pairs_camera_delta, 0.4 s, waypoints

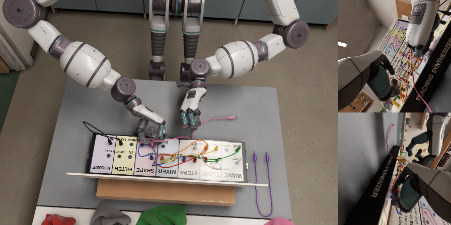R -66 132 1172, -1 100 6, 100 2 -9, 0, tips 22 44 133, 27 68 137, 9 56 78. L 99 75 1146, 21 96 18, 42 -26 87, 7, tips 24 -39 133, 26 -78 135, 9 -54 93. Base. Camera 1194, 3 -43 -90

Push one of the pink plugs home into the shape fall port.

R: position x=-2 y=+2 z=+5 rotation rx=+0.1 ry=-0.1 rz=+0.0 thumb thumb_x=+4 thumb_y=+13 thumb_z=-7 index index_x=+3 index_y=-15 index_z=-10 middle middle_x=+0 middle_y=+0 middle_z=+0 | L: position x=+0 y=+0 z=+0 grip=+1 thumb thumb_x=+0 thumb_y=+0 thumb_z=+1 index index_x=+0 index_y=-1 index_z=+0 middle middle_x=+0 middle_y=+0 middle_z=-1 | base forward=+0 left=+0 turn_left=+0.0
